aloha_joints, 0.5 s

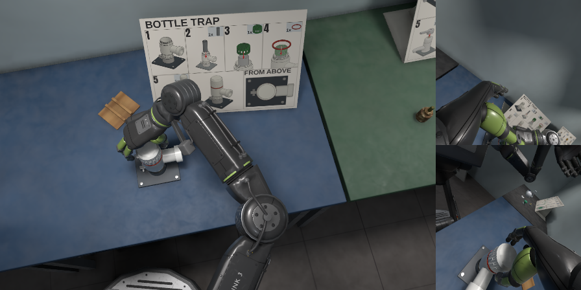R joints 91 26 -81 68 124 -85 -70, 509 -63 164, -1 4 -100, -39 92 4, 68, tips 15 5 124, 24 88 126, 6 88 126, -10 40 66, -21 40 59. L joints 71 56 -17 138 67 -90 139, 416 173 424, 53 -83 -18, -79 -56 24, 96, tips 15 12 123, 21 -106 124, 4 -106 125, -13 -107 122, -28 -104 102. Torso joints 403. Base. Camera 206 -273 1096, 33 4 -94, 8 -100 -1
[1.246, 0.982, -0.299, 2.416, 1.163, -1.567, 2.430, 1.00, 0.015, 0.012, 0.123, 0.021, -0.106, 0.124, 0.004, -0.106, 0.125, -0.013, -0.107, 0.122, -0.028, -0.104, 0.102, 1.589, 0.450, -1.409, 1.183, 2.159, -1.488, -1.214, 0.71, 0.015, 0.005, 0.124, 0.024, 0.088, 0.126, 0.006, 0.088, 0.126, -0.010, 0.040, 0.066, -0.021, 0.040, 0.059, 0.403, 0.000, 0.000, 0.000]

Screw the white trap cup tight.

[1.246, 0.982, -0.300, 2.415, 1.162, -1.566, 2.430, 1.00, 0.015, 0.012, 0.123, 0.021, -0.106, 0.124, 0.004, -0.106, 0.125, -0.013, -0.107, 0.122, -0.028, -0.104, 0.102, 1.591, 0.449, -1.411, 1.182, 2.157, -1.487, -1.212, 0.57, 0.015, 0.014, 0.124, 0.024, 0.080, 0.126, 0.006, 0.079, 0.125, -0.010, 0.040, 0.066, -0.022, 0.040, 0.059, 0.403, 0.000, 0.000, 0.000]
